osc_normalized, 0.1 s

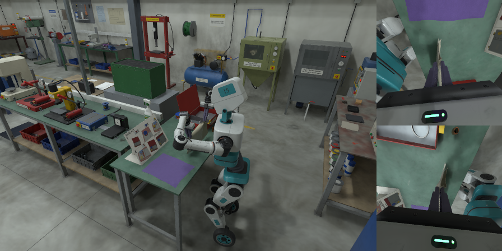R 302 -339 208, 7 33 -94, -98 21 0, 4. L 366 -19 206, -7 -34 -94, 98 -20 0, 11. Base. Camera -59 1495 1219, 24 -83 -50, -96 -27 0

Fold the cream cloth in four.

[0.069, -0.014, -0.051, 0.000, 0.000, 0.000, 0.90, 0.072, -0.012, -0.055, 0.000, 0.000, 0.000, 0.91, 0.000, 0.000, 0.000]
